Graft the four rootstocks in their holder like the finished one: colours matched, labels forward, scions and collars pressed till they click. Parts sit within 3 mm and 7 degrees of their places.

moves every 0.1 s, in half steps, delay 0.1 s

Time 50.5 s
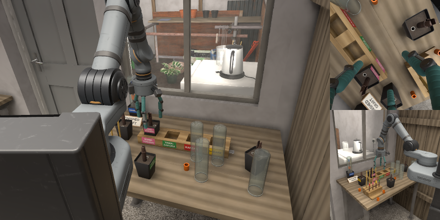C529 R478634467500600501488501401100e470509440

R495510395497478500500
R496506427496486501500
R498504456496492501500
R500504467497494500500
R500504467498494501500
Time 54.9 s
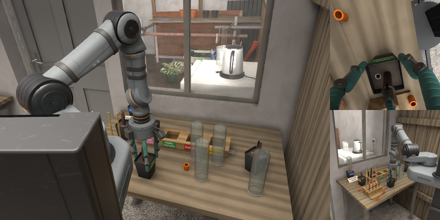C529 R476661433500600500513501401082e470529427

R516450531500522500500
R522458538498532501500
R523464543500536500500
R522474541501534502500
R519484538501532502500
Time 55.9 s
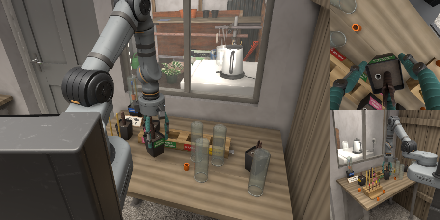C529 R485646452500600500459500409082e478515440

R545492591503572500500e509526515
R541492589503572500500
R543494588503572498500
R542496584503566498500
R537498570503554498500
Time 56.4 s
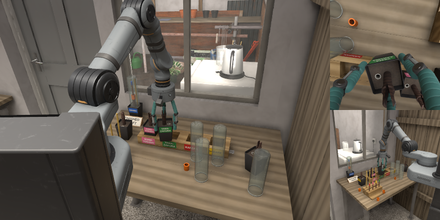C529 R497644475500600499412499453082e481523446

R525498549503538498500
R510496523504518499500
R502496506
hold
hold
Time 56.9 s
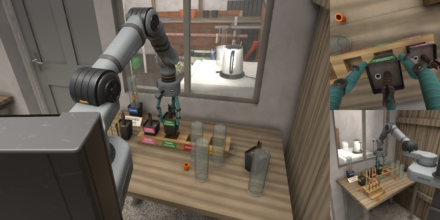C529 R503644486500600500402500481082e483529449

R502514499
R502532499
R502544499498500501500
R503544500
R503542500
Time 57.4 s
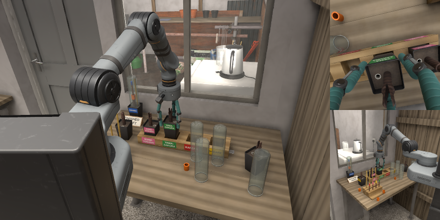C529 R503650486500600500402500481082e484533450

R501536502
R501524502
R503514500
R503506500
hold
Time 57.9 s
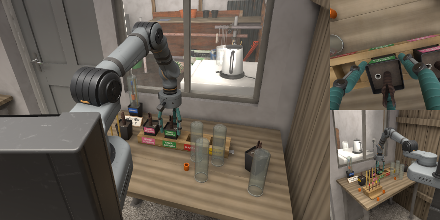C529 R503659486500600500402500481082e486540452

hold
R500500500
hold
hold
hold
R500498500
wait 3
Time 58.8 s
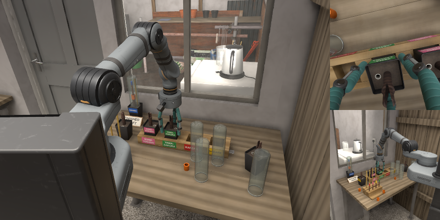C529 R504659486500600500402500481082e486540452

R500500500500500500512
hold
hold
hold
hold
hold
